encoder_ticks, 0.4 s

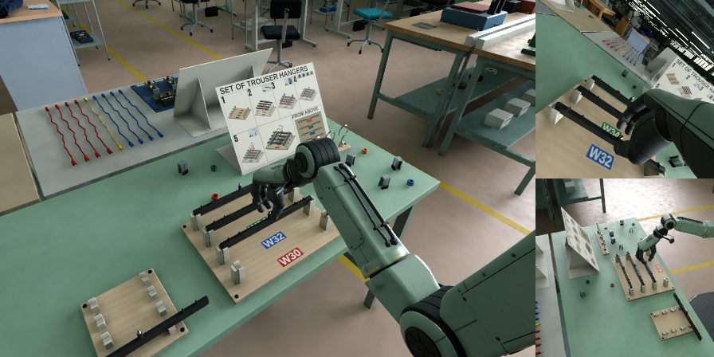R joints -27 5 105 4 -73 -6, 535 267 114, 0 0 -100, 84 55 0, 21, tips 19 35 148, 32 75 150, 8 75 149, -14 50 71. Torso joints 769. Base. Camera -66 297 709, 77 -3 -63, -2 -100 2
1743,2103,3246,2093,1215,1978,21,19,35,148,32,75,150,8,75,149,-14,50,71,769,0,0,2048

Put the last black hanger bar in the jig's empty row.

1622,2079,3318,2021,1170,2089,27,19,32,149,31,79,150,8,79,150,-14,48,79,769,0,0,2048
